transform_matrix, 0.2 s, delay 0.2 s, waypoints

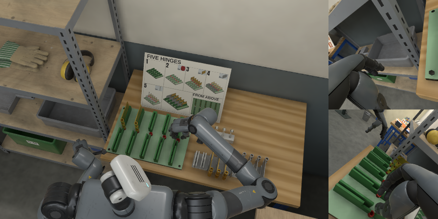R 480 -132 133, 1 2 -100, 15 99 2, 14, tips 16 32 123, 25 62 124, 6 62 124, -13 40 66. L 385 294 56, 0 0 -100, -82 -57 0, 96, tips 17 13 122, 29 -106 123, 6 -107 125, -18 -107 121. Base. Camera -193 -179 1537, 50 8 -86, 11 -99 -3
right matrix: -0.989 0.149 0.007 0.480 0.149 0.989 0.021 -0.132 -0.004 0.022 -1.000 0.133; gripper: 0.014; thumb: 0.016 0.032 0.123; index: 0.025 0.062 0.124; middle: 0.006 0.062 0.124; ring: -0.013 0.040 0.066
left matrix: 0.569 -0.823 -0.003 0.385 -0.823 -0.569 0.002 0.294 -0.004 0.002 -1.000 0.056; gripper: 0.096; thumb: 0.017 0.013 0.122; index: 0.029 -0.106 0.123; middle: 0.006 -0.107 0.125; ring: -0.018 -0.107 0.121
base: 0.000 0.000 0.000

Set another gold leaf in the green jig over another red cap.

right matrix: -0.992 0.126 0.003 0.435 0.126 0.992 0.029 -0.219 0.001 0.029 -1.000 0.123
left matrix: 0.569 -0.822 -0.003 0.385 -0.822 -0.569 0.003 0.294 -0.004 0.001 -1.000 0.056
